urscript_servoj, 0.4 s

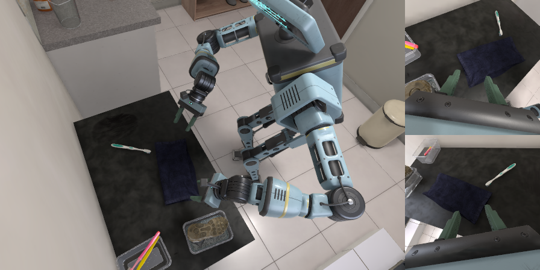R joints 93 4 -78 97 -142 68 40, 505 163 873, 44 52 -73, 77 -64 0, 56. L joints -30 77 50 118 -94 46 -10, 452 460 873, 57 -27 -77, -42 -91 1, 56. Torso joints 380. Camera 518 774 1796, -9 -51 -85, -100 5 7
servoj([1.6265, 0.0731, -1.3564, 1.6956, -2.4718, 1.1862, 0.6966]) # right
rq_move(125) # right
servoj([-0.5257, 1.3403, 0.8758, 2.0591, -1.6322, 0.8023, -0.1756]) # left
rq_move(125) # left
set_torso([0.380])

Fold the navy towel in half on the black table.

servoj([1.6420, 0.0785, -1.3417, 1.7109, -2.4525, 1.2066, 0.6940]) # right
servoj([-0.5118, 1.3274, 0.9028, 2.0632, -1.6160, 0.8428, -0.1843]) # left
